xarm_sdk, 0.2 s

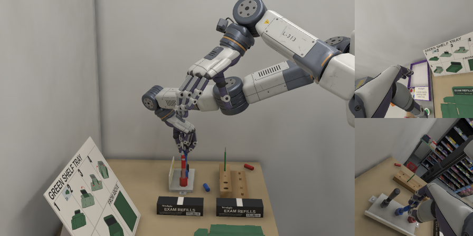R 402 -612 128, 0 0 -100, -87 49 0, 8, tips 14 35 125, 24 58 126, 6 57 124, -10 43 56, -22 41 51. L 625 -9 452, 0 0 -100, -100 0 0, 96, tips 15 12 123, 21 -106 124, 4 -106 125, -13 -107 122, -28 -104 102. Base. Camera 1090 915 718, -38 -88 -27, -92 40 0
right.set_servo_cartesian([401.8, -612.3, 128.3, 180.0, -0.2, -119.0])
right.set_gripper_position(73)
right.move_thumb(13.9, 34.7, 125.0)
right.move_index(24.1, 58.3, 126.3)
right.move_middle(5.8, 57.5, 124.4)
right.move_ring(-10.3, 42.9, 56.0)
right.move_little(-21.9, 41.4, 50.9)
left.set_servo_cartesian([624.8, -8.6, 451.8, 180.0, 0.0, -90.0])
left.set_gripper_position(850)
left.move_thumb(15.1, 12.0, 123.1)
left.move_index(21.1, -105.7, 124.2)
left.move_middle(4.0, -106.2, 125.3)
left.move_ring(-12.5, -106.9, 121.5)
left.move_little(-28.1, -104.4, 102.2)
base.move(0.0, 0.0, 0.0)

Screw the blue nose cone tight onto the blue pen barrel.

right.set_servo_cartesian([401.5, -612.6, 128.2, 180.0, -0.3, -118.9])
right.set_gripper_position(214)
right.move_thumb(14.8, 27.5, 124.1)
right.move_index(23.1, 67.3, 125.3)
right.move_middle(5.8, 67.5, 124.4)
right.move_ring(-9.3, 39.9, 59.0)
right.move_little(-20.9, 38.4, 53.9)
left.set_servo_cartesian([625.0, -8.4, 451.6, 180.0, 0.0, -90.0])
base.move(0.0, 0.1, 0.0)
